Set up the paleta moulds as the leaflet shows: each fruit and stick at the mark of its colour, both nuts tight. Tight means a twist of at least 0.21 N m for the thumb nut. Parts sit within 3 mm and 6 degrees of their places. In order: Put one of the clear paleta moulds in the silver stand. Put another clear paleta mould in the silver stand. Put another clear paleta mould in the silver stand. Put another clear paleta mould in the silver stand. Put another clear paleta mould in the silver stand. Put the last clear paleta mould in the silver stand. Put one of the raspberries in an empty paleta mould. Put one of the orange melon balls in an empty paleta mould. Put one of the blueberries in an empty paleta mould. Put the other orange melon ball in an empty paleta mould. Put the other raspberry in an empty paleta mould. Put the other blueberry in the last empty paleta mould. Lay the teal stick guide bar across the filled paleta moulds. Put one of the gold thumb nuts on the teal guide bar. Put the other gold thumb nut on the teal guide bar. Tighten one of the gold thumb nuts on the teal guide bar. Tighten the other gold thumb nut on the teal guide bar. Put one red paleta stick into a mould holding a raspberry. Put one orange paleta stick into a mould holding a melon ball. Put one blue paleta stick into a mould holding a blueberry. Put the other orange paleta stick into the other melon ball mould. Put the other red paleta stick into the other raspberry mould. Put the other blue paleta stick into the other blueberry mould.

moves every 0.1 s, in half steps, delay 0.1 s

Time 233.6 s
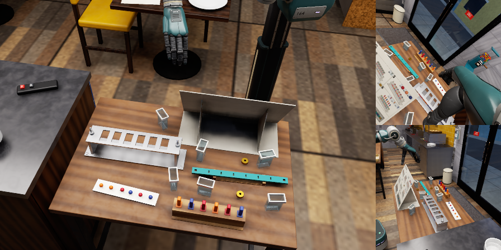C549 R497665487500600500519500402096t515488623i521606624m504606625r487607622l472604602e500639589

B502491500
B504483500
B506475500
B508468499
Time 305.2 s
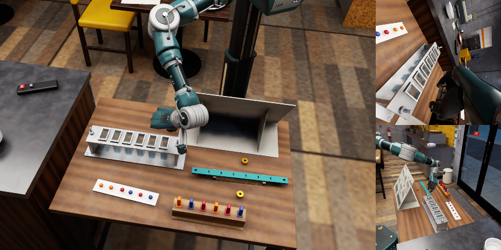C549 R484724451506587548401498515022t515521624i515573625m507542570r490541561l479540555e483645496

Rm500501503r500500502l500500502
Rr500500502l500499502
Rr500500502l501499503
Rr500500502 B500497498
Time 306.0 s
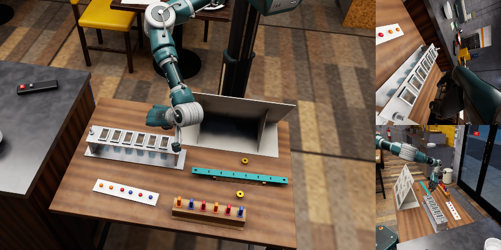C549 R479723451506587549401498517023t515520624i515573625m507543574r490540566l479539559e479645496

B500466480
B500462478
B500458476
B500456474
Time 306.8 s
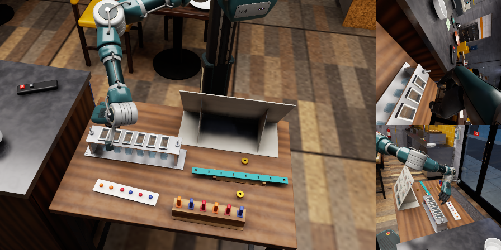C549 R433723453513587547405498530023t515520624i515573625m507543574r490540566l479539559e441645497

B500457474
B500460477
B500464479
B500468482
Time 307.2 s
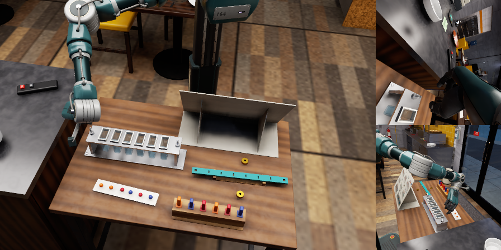C549 R406723457517587546407498537023t515520624i515573625m507543574r490540566l479539559e415645501

B500474485
B500480489
B500487492
B500493496
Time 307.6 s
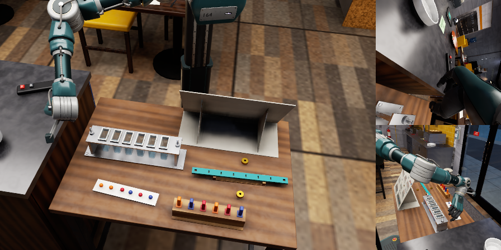C549 R394723460518587546409498540023t515520624i515573625m507543574r490540566l479539559e405645503

hold
hold
hold
hold
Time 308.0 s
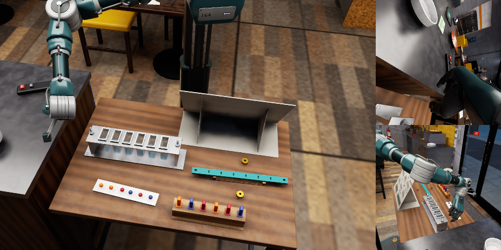C549 R394723460518587546409498541023t515520624i515573625m507543574r490540566l479539559e403645503

hold
R514496491t500503500i500496500
R532496476496496501500
R553506458492490503500t501508499i501492499m500500498r500500498l500501498
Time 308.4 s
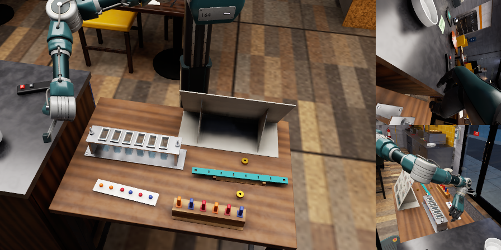C549 R396723458518588545408498540019t515523624i515571625m507543574r490540566l479539559e404646502

R568522446487484505500t500499500i500499500m500500501r500500501l500501500
R580538433480476505500t500503499i500496499m499500500r500501500
R589546428475470507500t500499501i500502501m500500501r500500501l500500501
R591552428470466506500i500501500
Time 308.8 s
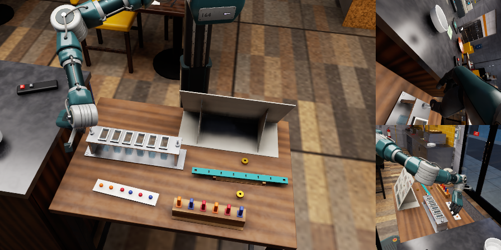C549 R411730444508593536403499526015t515525624i515567625m506543574r490541566l479539559e409653495

R592554429470466504500
R588556431469466502500
R587556429468466501500e537536466
R585558430470466498500e539536467
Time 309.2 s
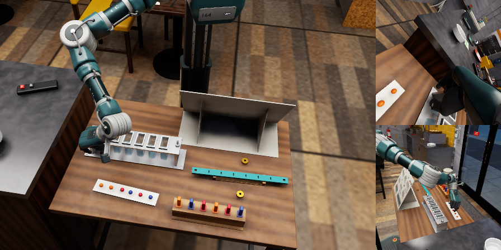C549 R426740431500598519400499505016t515525625i515569625m507543574r490540566l479539559e415660489

R582558431471468497500e542538468
R574560440478474497500
R562556448482482498500
R543546466489490500500
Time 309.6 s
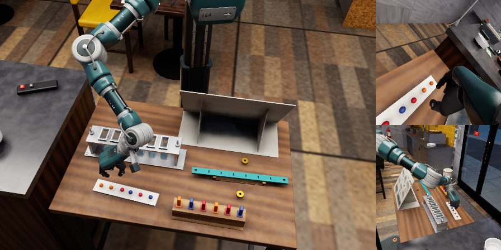C549 R444754415500600501401500484016t515525625i515569625m507543574r490540566l479539559e426670481

R525536481496496499500
R510520492
R504506499
hold
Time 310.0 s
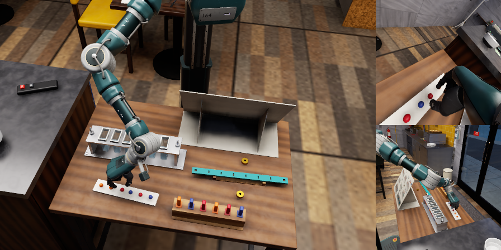C549 R447759412501600499402500482016t515525625i515569625m507543574r490540566l479539559e430673479

hold
R501512504t500504500i500499501
R501526504t500506500i500496501
R503532503t500506500i500495500
R501526502498500501500t500505500i500493500
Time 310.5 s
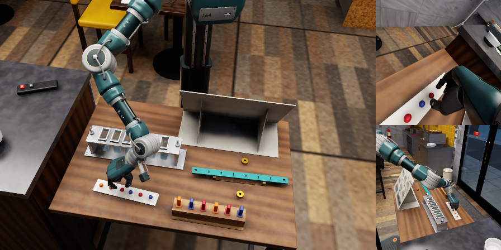C549 R447762412501600499402501482013t515528625i515568626m507543574r490540566l479539559e431674479

R501516502t500505500i501493500
Rt500505500i501494500
Rt500505500i501493500
Rt500504498i500494498
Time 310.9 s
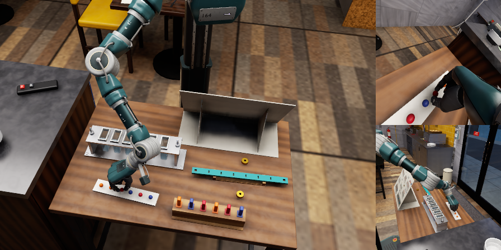C549 R447765412500600499402500482003t515533625i516561626m507543574r490540566l479539559e433676479

Rt500506498i500492497m500500497r500500497l500500498
R503496501i501493497
R503478503t501507498i501495498m500500497r500500497l501500497
R505456507m500500497r500500497
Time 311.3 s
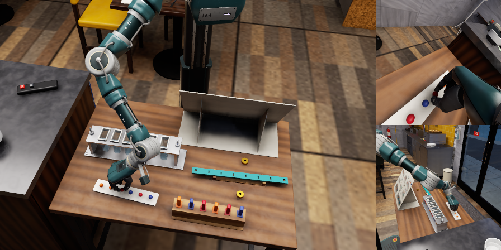C549 R447765412500600499402500482003t515533625i516558626m507543571r490540564l478539558e432676479

R515432518m500500497r500500497l501501498e472468504
R531420534e468464507
R551418554t500506498i501494498m500500497r500501498l500501498e470470511
R568430572502498499500e478482510
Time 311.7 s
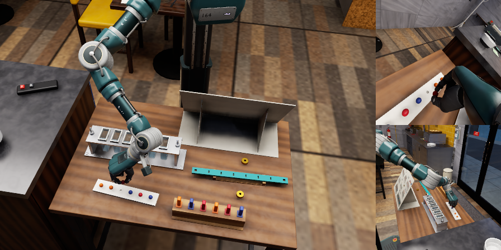C549 R450753415500600498402500482002t515534624i516559626m507544568r490540561l479540555e428671480

R578444583e488494508
R584456589e499504504
R588468592501498502500e511516500
R588476592e520524495
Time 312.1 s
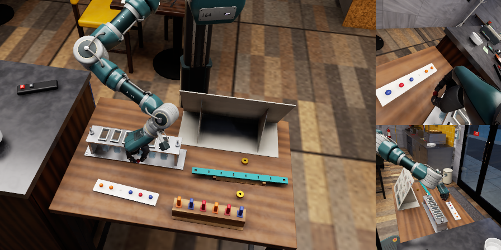C549 R466740433501600498402500481002t515534624i516559625m507544566r490541560l479541554e425670482

R581486586502498499500e525528493
R571494575e527528493
R552506556e525524493
R534514537e520516495
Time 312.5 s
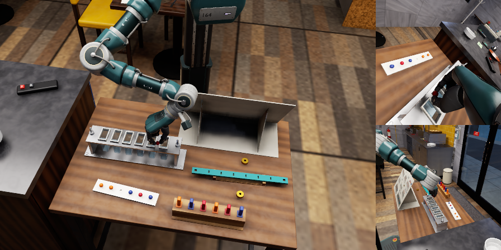C549 R481738449501600498402500479002t515534624i516559625m507544566r490541559l479541554e431675481

R517512519e509508497
hold
hold
hold
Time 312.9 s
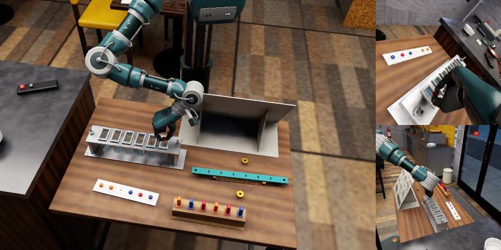C549 R484740452501600499402500480002t515534624i516559625m507544566r490541559l479541554e432676480

R503498501
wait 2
R504498499
hold
Rt502506499m500501500r499501499
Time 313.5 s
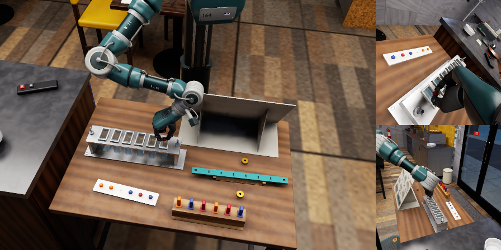C549 R484740451501600499402500480002t515534624i516559625m507544566r490541559l479541554e432676480

R501500504
hold
R501506504
R501516504
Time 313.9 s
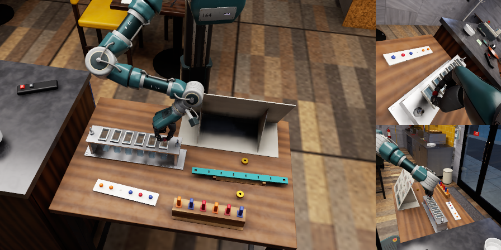C549 R484740452501600499402500480003t516534625i516559625m507544566r490542559l479541554e432676480

R501520504
hold
hold
R501500502
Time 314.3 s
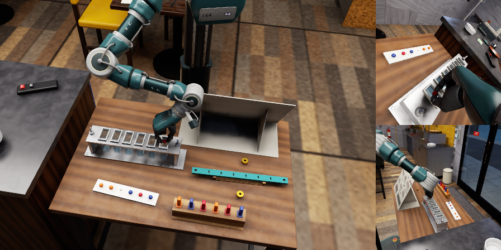C549 R484743452501600499402500480003t516534625i516559625m507544566r490542559l479541554e433677480

Rt500507498
hold
Rt499505498i500496499
R501500502500498500500t500501500i500499500
Rt500499500i500501500
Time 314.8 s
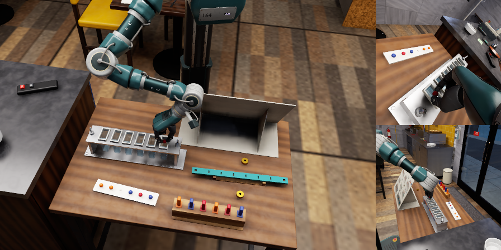C549 R484743452501600499402500479003t516533625i516559625m507544566r490542559l479541554e433677480

Rt501499500
R503500503t501499500i500503500
Rt501498500i500503500
Rt500494500i499507500m500500501r500500501l500500501
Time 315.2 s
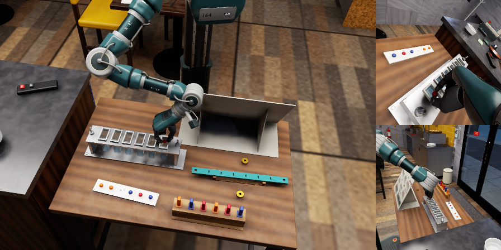C549 R484743452501600499402500479006t516531625i516560625m507545566r490542559l479541554e433677480

Rt499493499i499511500m500499503r500500502
R501496502i499511500m500499504l500500502
R494482496i499508500m499499504r500500502
R485468488t499499500i500501500m499500505r500500502l500500502
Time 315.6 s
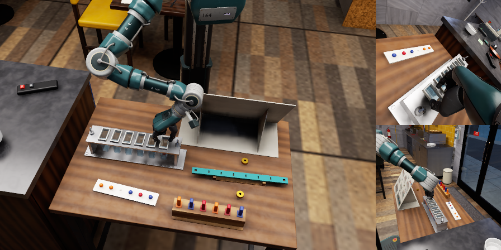C549 R484742451501600499402500479018t516524624i515572625m507543570r490541561l478541556e432677480

R462470471498504501500i500497500r500500502
R439484454500508500500r500500502l500500502
R419506437500510500500r500500502e463462511
R409522428500512500500r500500502e470466511
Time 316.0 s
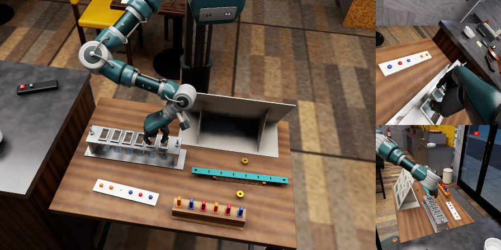C549 R472739442501600499401500483018t515524624i515570625m506543574r490541564l478541558e426671482

R404534426498514501500l501499501e480478509
R405540428498514501500r500499501e489490506
R407544429498514501500r500499501e497496499
R410546430498514501500l500499501
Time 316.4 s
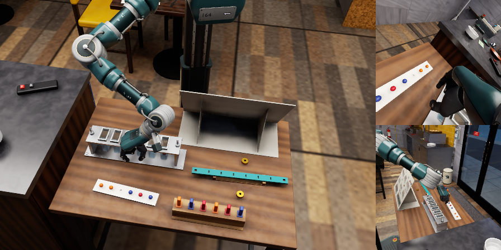C549 R453747427501600499400500493018t515524624i515570625m506543574r490541565l479540559e423668483

R419548437500510500500
R433546447500508500500
R453542463
R472534480
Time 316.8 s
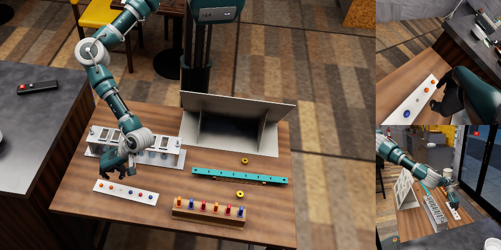C549 R438756415501600500400501499018t515524624i515570625m506543574r490540566l478539560e427670481

R491520493
hold
R503500503
hold
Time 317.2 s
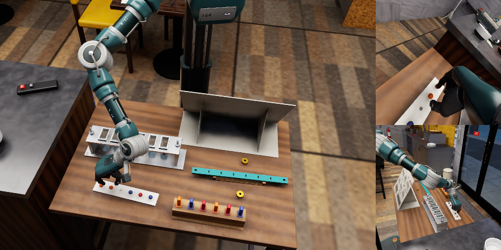C549 R437759414501600499400501499018t515524624i515570625m506543574r490540566l478539560e428671480

hold
hold
R501512502t500504500i500496500
R501526502
R501532504t500504500i500496500
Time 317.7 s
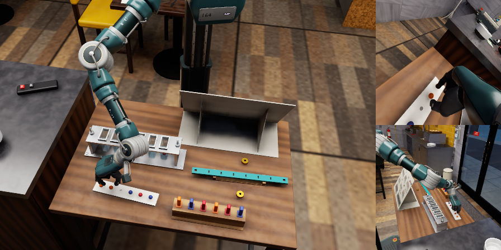C549 R437762414501600499400501499014t515527624i515568625m506543574r490540566l478539560e429673480

R501526502499500503500t500504500i500496500
R501514502t500504500i500496500
Rt500504500i500496500
R501498504t500503500i500496500
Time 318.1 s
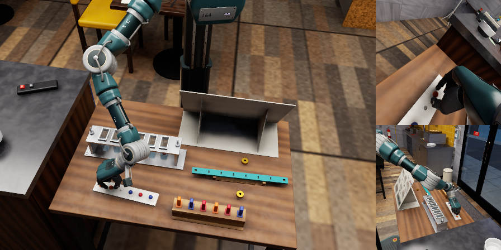C549 R437766414500600499400500499008t515531624i515564625m506543574r490540566l478539560e431675480

Rt500504500i500496500
Rt500504500i500495500
Rt500504500i500497500
Rt500503499i501496499
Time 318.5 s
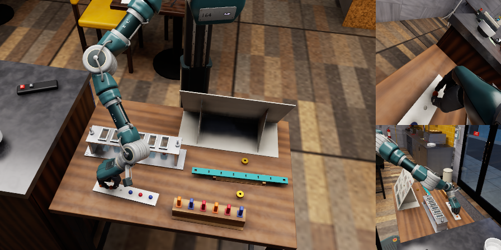C549 R437765414500600499400500499003t515534625i515560626m506544574r490540566l478539560e431675480

R501494502t500505498i501494498m500500497r500500497l501500497
R503474503
R508446510t501507498i501493498m500500497r500500497
R525420527m500500497r500500497l501501498e462460511
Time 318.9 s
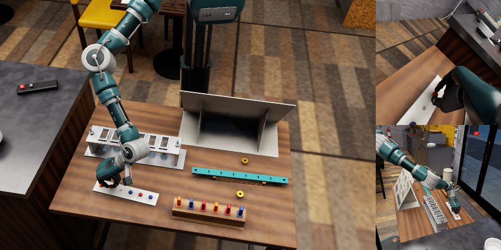C549 R437761415500600499400500499002t515534624i516559625m506544571r490540563l479539557e429673481

R543408549m500500497l500501498e457456515
R568414572500498500500e462466520
R584430589m500500497r500501498l500501498e473482520
R595448602502498499500e488496513
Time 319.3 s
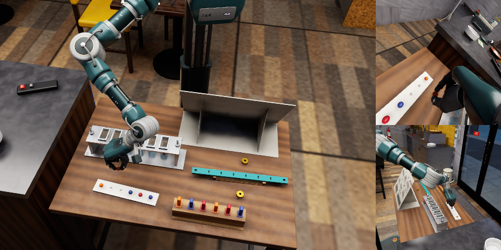C549 R449744427500600498400500498002t515534624i516559626m506544568r490540560l478540555e421666484

R597462606502498499500e500508506
R593476603
R586486593
R567502570
